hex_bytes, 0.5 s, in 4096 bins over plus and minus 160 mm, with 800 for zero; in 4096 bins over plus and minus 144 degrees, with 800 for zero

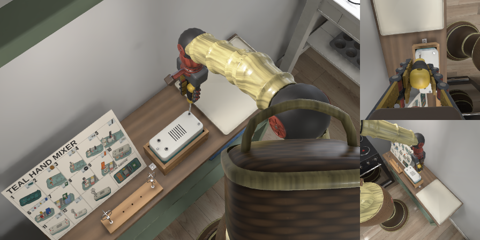R 29 1146 615, -1 100 0, 62 1 -79, 30. Base. Camera 1439, -1 91 41, 100 1 0

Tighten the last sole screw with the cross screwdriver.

7F382C7FB7FB7FCB79D6F800800800
